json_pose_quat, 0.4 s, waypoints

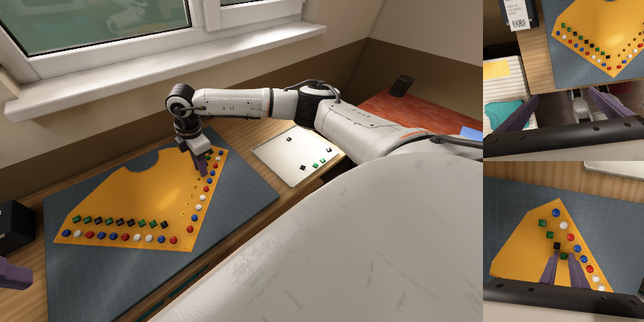R 520 -170 834, 0 -1 -100, -100 -1 0, 25. L 340 230 1040, 0 0 -100, 0 -100 0, 128. Base. Camera 132 -47 1323, 52 -39 -76, -60 -80 0
{"right": {"position": [0.520, -0.170, 0.834], "rotation": [0.001, 0.710, -0.704, 0.003], "gripper": 0.025}, "left": {"position": [0.340, 0.230, 1.040], "rotation": [0.000, 1.000, 0.000, 0.000], "gripper": 0.128}, "base": [0.000, 0.000, 0.000]}

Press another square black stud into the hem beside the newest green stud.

{"right": {"position": [0.518, -0.173, 0.853], "rotation": [0.002, 0.712, -0.702, 0.002], "gripper": 0.026}}
